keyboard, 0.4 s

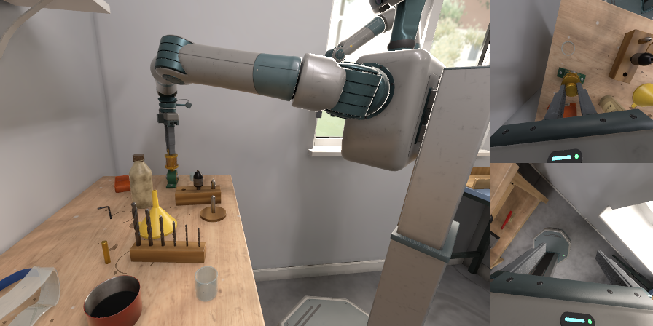R 396 83 1073, 0 100 0, 74 0 67, 128. L -314 251 927, 0 100 0, 55 0 -83, 28. Base. Camera 407, 1 30 95, 100 -4 0

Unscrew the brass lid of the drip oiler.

L> q46 x28
